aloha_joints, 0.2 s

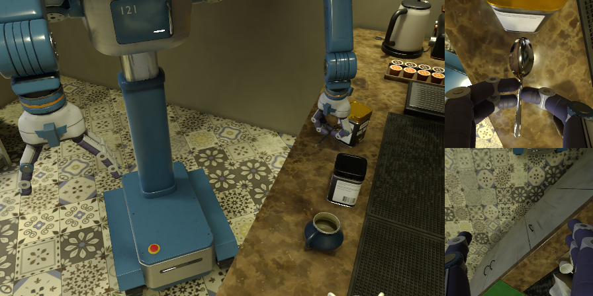R joints 133 0 64 0 -67 -90, 659 -225 1104, 0 0 -100, 0 100 0, 126, tips 0 -75 146, 12 74 147, -12 74 147. L joints 132 44 101 -65 -39 -136, 467 460 881, -6 13 -99, 93 38 -1, 2, tips 0 11 129, 12 -8 131, -12 -8 131. Torso joints 779. Camera 1187 -137 1547, -73 26 -63, 34 94 0
[2.300, 0.769, 1.755, -1.132, -0.684, -2.379, 0.01, 0.000, 0.011, 0.129, 0.012, -0.008, 0.131, -0.012, -0.008, 0.131, 2.318, 0.000, 1.121, 0.000, -1.178, -1.570, 1.00, 0.000, -0.075, 0.146, 0.012, 0.074, 0.147, -0.012, 0.074, 0.147, 0.779]

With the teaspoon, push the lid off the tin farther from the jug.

[2.312, 0.811, 1.752, -1.170, -0.704, -2.383, 0.00, 0.000, 0.007, 0.127, 0.012, -0.005, 0.129, -0.012, -0.005, 0.129, 2.318, -0.001, 1.120, 0.000, -1.178, -1.570, 1.00, 0.000, -0.075, 0.146, 0.012, 0.074, 0.147, -0.012, 0.074, 0.147, 0.779]
